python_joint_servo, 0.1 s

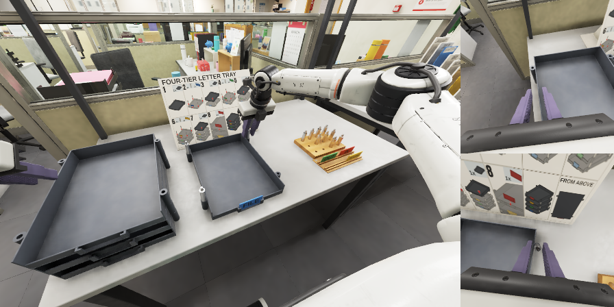R joints 102 39 -110 66 -84 66 25, 660 -312 70, 31 1 -95, 3 -100 0, 28. L joints 129 63 -122 117 -103 65 58, 542 303 168, 58 2 -81, 3 -100 0, 28. Torso joints 260. Base. Head -21 41. Camera 149 -30 457, 70 -27 -66, -36 -93 0
right.servo_j([1.782, 0.673, -1.925, 1.143, -1.458, 1.152, 0.434])
right.gripper.move(0.028)
left.servo_j([2.246, 1.104, -2.121, 2.042, -1.805, 1.126, 1.012])
left.gripper.move(0.028)
torso.move(0.260)
base.move(0.000, 0.000, 0.000)
head.move(-0.368, 0.716)

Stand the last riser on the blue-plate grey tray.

right.servo_j([1.826, 0.732, -1.929, 1.247, -1.474, 1.174, 0.477])
head.move(-0.370, 0.717)
